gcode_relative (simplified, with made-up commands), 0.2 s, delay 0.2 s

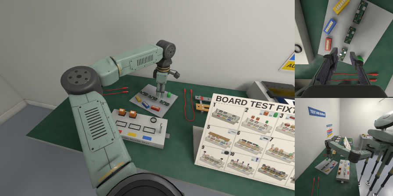R 752 -109 90, -1 0 -100, 95 -30 -1, 35. Base. Head -3 43. Camera 239 -4 533, 73 -4 -68, -5 -100 0

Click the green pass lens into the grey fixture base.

G91 G1 X15.4 Y-19.6 Z-4.9 A0.1 B-0.3 C-0.5 S35.4
